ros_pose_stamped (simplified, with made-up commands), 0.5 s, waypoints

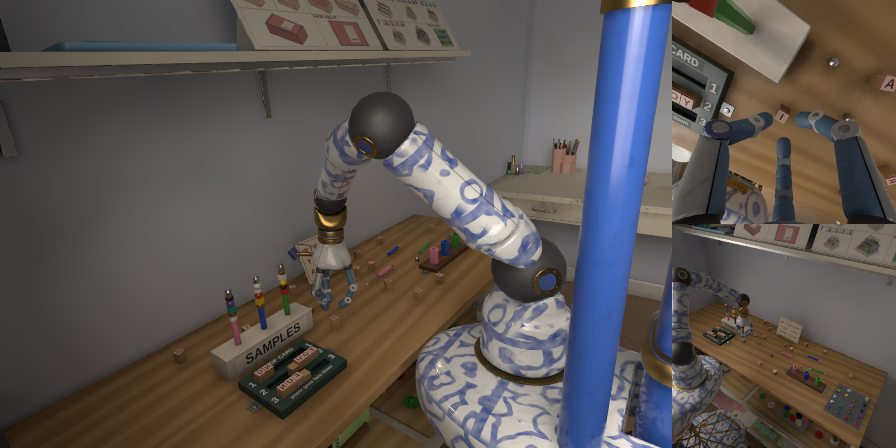R 476 39 66, 0 11 -99, 1 -99 -11, 30, tips 0 -23 146, 20 12 147, -20 11 147. Base. Camera -120 653 546, 64 -70 -32, -75 -65 -9
pose: {position: {x: 0.4760, y: 0.0394, z: 0.0663}, orientation: {x: -0.999, y: -0.004, z: -0.002, w: 0.053}}
gripper: {position: 0.0301}
thumb: {thumb_x: 0.0000, thumb_y: -0.0231, thumb_z: 0.1462}
index: {index_x: 0.0200, index_y: 0.0117, index_z: 0.1466}
middle: {middle_x: -0.0201, middle_y: 0.0112, middle_z: 0.1467}
base: {forward: 0.0000, left: 0.0000, turn_left: 0.000}

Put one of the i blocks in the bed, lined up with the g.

pose: {position: {x: 0.4709, y: 0.0479, z: 0.0310}, orientation: {x: -0.999, y: 0.005, z: -0.003, w: 0.053}}
gripper: {position: 0.0304}
thumb: {thumb_x: 0.0000, thumb_y: -0.0227, thumb_z: 0.1462}
index: {index_x: 0.0202, index_y: 0.0119, index_z: 0.1467}
middle: {middle_x: -0.0197, middle_y: 0.0110, middle_z: 0.1465}
